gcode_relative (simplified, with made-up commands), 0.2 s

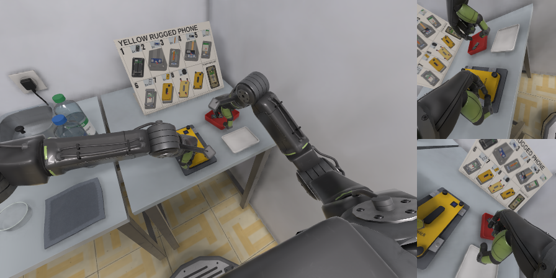R 520 -265 78, 0 0 -100, 99 10 0, 24, tips 17 19 106, 16 74 108, 6 43 74, -10 40 66, -22 39 59. L 429 -108 31, -7 5 -100, -78 62 9, 3, tips 17 -33 107, 18 -57 108, 7 -45 62, -10 -43 56, -22 -42 50. Base. Head -23 49. Camera 95 -33 537, 60 -26 -76, -39 -92 0

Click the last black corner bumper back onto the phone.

T1 G91 G1 X0.0 Y0.0 Z0.0 A0.0 B0.0 C0.0 S24.8
T2 G91 G1 X0.0 Y0.0 Z0.0 A0.0 B0.0 C0.0 S0.0
